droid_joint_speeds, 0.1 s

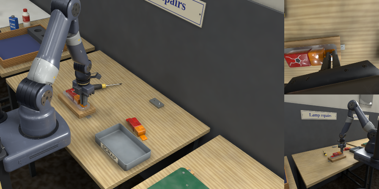R joints -24 43 113 0 23 -167, 367 139 65, 1 1 -100, 19 -98 0, 8. Torso joints 589. Base. Camera -383 -1091 1136, 56 60 -57, 76 -64 8

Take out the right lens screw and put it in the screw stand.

[0.00, -0.01, 0.00, 0.00, 0.01, -0.01, 1.00, 0.000, 0.000, 0.000, 0.00]
